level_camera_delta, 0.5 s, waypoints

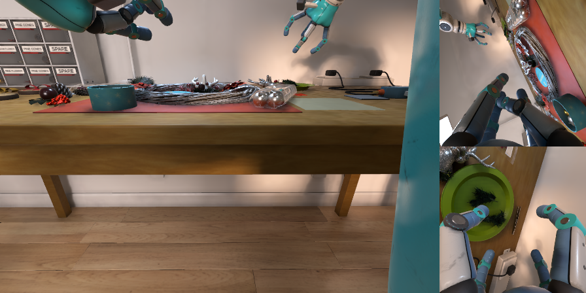R 262 -81 698, -27 70 67, 46 -51 72, 89, tips 0 -51 123, 51 0 123, 0 51 123, -51 0 123. L -88 -52 274, 47 22 86, 26 89 -37, 0, tips 0 -21 111, 18 0 131, 0 -25 131, -18 0 130. Camera 72, 0 38 92, 100 0 0

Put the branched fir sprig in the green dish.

R499498498500500500501t500500500i500500500m500500500r500500500 L500500500t500498498i500500500m500503499r500500500
